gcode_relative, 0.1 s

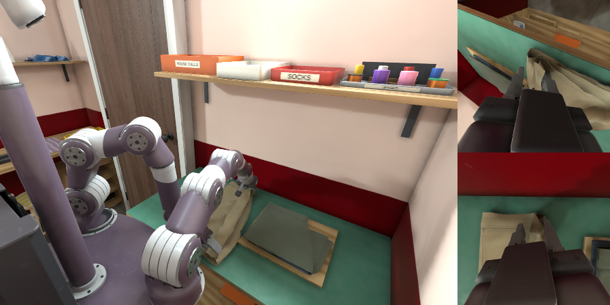R 713 -39 51, 57 13 -81, 21 -98 -1, 40. L 298 -114 49, 34 -45 -83, 9 89 -44, 40. Base. Camera -146 -471 717, 75 50 -43, 55 -83 1

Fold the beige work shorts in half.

T1 G91 G1 X-0.3 Y-3.9 Z4.6
T2 G91 G1 X0.0 Y-2.2 Z6.0 A-0.5 B-0.3 C0.0 S39.9
